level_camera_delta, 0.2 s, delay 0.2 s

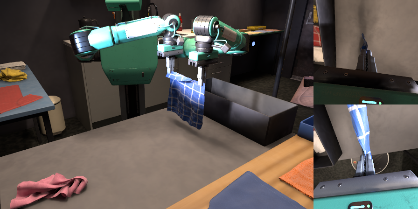R 58 282 1044, 0 100 1, -83 1 -55, 2. L 172 284 870, -1 100 0, -83 -1 -55, 2. Base. Camera 534, -1 40 92, 100 2 0

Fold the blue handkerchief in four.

R499502499500500500499 L498502499500500500498 B500500500
